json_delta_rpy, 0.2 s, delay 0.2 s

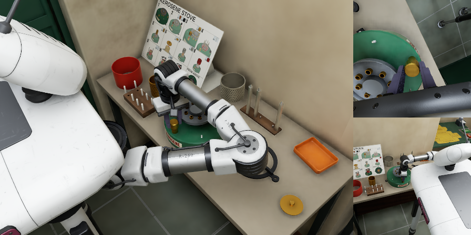R 527 143 912, 0 0 -100, -98 21 0, 31. Base. Camera 152 -546 1773, 34 59 -73, 82 -56 -8

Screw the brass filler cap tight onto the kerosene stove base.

{"arm": {"position": {"x": -0.1, "y": -0.1, "z": -6.0}, "rotation": {"roll": 0.0, "pitch": 0.1, "yaw": -1.0}, "grip": 0.20}}
